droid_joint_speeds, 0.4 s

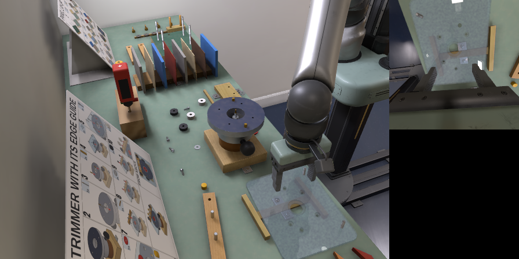R joints -37 52 12 71 -8 61 -38, 497 443 83, -5 0 -100, 100 -7 -5, 75. Torso joints 526. Base. Camera 837 805 641, -22 -72 -66, -94 33 -5

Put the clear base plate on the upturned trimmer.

[-0.18, 0.00, 0.01, 0.11, 0.01, -0.12, 0.23, 0.31, 0.000, 0.000, 0.000, 0.000]
